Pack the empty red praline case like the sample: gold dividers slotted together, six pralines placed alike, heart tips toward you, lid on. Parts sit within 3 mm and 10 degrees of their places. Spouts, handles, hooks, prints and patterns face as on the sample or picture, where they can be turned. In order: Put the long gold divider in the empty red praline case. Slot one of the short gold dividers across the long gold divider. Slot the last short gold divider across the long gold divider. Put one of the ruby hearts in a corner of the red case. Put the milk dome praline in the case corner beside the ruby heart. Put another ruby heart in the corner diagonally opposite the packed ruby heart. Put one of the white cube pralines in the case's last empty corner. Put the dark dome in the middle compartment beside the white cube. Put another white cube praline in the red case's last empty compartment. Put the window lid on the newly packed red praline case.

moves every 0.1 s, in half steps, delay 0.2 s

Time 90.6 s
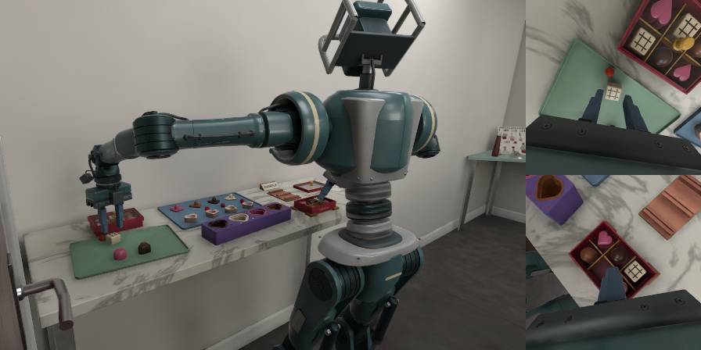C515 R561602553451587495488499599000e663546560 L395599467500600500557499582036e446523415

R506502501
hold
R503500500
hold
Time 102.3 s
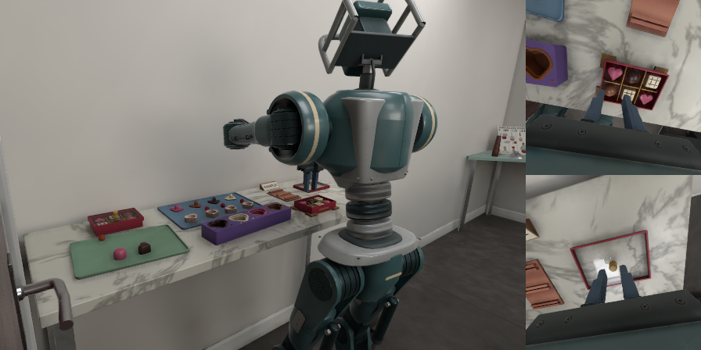C515 R565599623500600500579500561024e625541578 L547588543499600501579500562031e481535513

L396490468
L395490466
L394490468
L406490471
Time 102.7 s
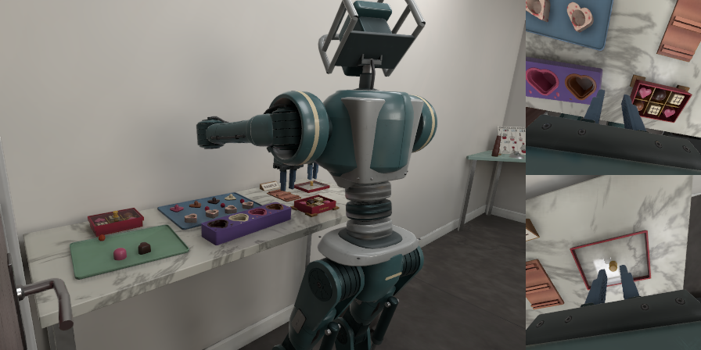C515 R565600623500600500579500561024e625541578 L524586536500600501579500562031e462532499

L419490476
L441494483497498500500
L462498488e481486467
Re501492502 L478498493500500500500e490490483
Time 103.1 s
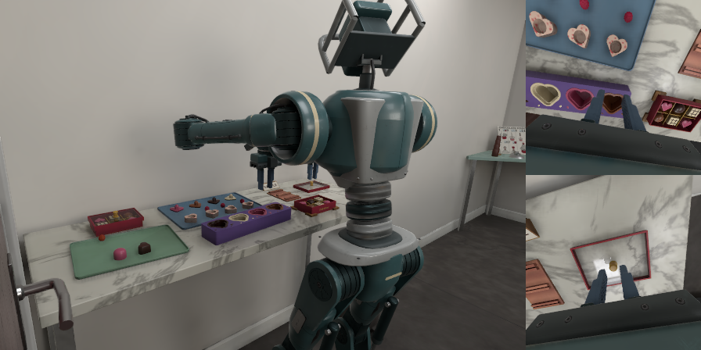C515 R565599623500600500579500561024e625541578 L505584530500600500579500562031e449530481

hold
hold
hold
hold
